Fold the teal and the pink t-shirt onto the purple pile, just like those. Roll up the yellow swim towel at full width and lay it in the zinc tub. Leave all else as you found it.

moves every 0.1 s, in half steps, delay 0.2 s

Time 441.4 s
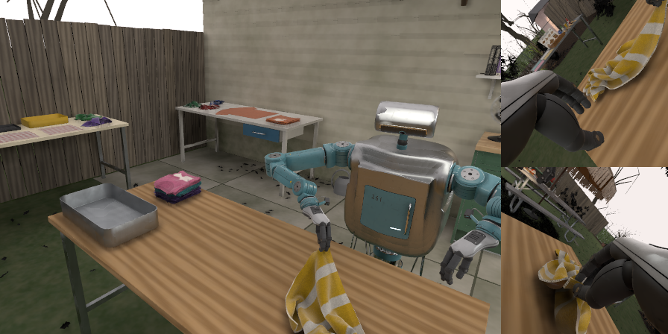C521 R562651481508590456518456412001t516542622i521558624m504558624e533619590 L643641428487599494589514543042t515482624i521425626m505424626e740617451

R444486561494492498500i500492498
R444488561494494498500m500496499
R443488560494492498500i500492497
R442490562494492498500t500508498i499492497
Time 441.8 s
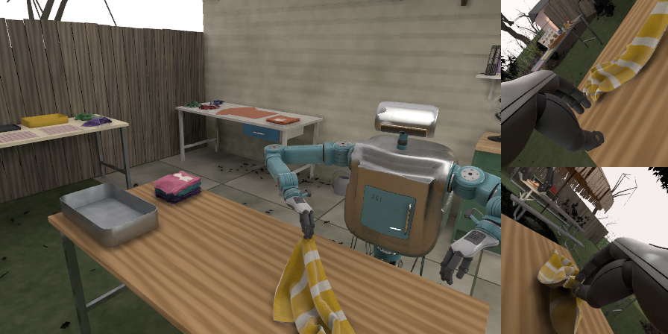C521 R551649492511588453521452415001t517542622i521558625m504558624e534616606 L643641428487599494589514543042t515482624i521425626m505424626e740617451

R444492561494492498500t500508497m500496498
R451494554496492499500i499491497
R457494546496494499500t500508497
R467496534498496499500
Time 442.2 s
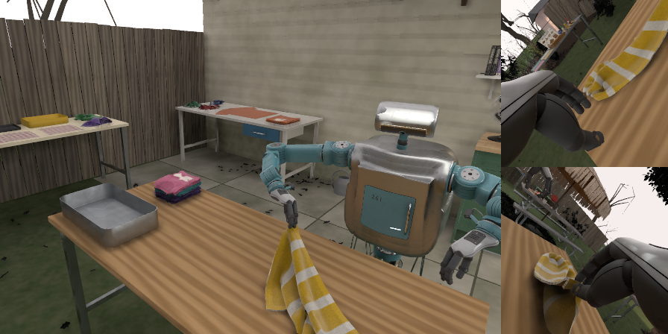C521 R540647504515586451525448418001t517542622i520558625m504558625e537617617 L643641428487599494589514543042t515482624i521425626m505424626e740617451

R477500522
R488500511500498500500
hold
hold
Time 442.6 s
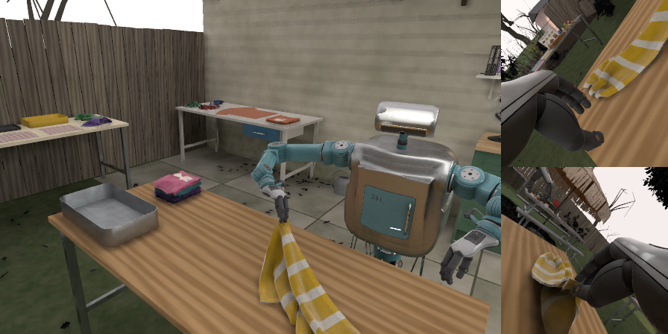C521 R535646510516585450527447419001t517542622i520558625m504558625e538617620 L643641428487599494589514543042t515482624i521425626m505424626e740617451

hold
hold
R500500500
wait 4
R502500499 B500499500
B500498500
R503500497 B500497500
R506500495 B500496500
